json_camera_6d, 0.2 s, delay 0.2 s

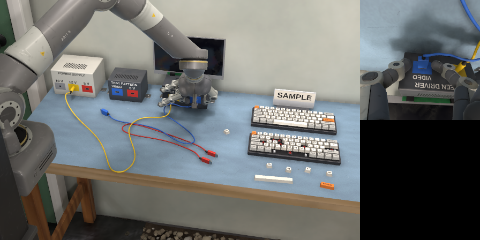R 60 -72 1728, 6 42 90, -99 -5 10, 40, tips 0 -30 174, 30 126 155, 0 33 177, -30 125 157. Camera 1822, 0 -81 -58
{"arm": {"position": [0.060, -0.072, 1.728], "rotation": [-0.089, 0.905, -0.416, -0.994, -0.055, 0.095], "gripper": 0.040, "thumb": [0.000, -0.030, 0.174], "index": [0.030, 0.126, 0.155], "middle": [0.000, 0.033, 0.177], "ring": [-0.030, 0.125, 0.157]}}

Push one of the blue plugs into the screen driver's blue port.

{"arm": {"position": [0.055, -0.062, 1.718], "rotation": [-0.115, 0.902, -0.416, -0.990, -0.071, 0.120], "gripper": 0.039, "thumb": [0.000, -0.031, 0.176], "index": [0.030, 0.126, 0.155], "middle": [0.000, 0.032, 0.177], "ring": [-0.030, 0.131, 0.151]}}
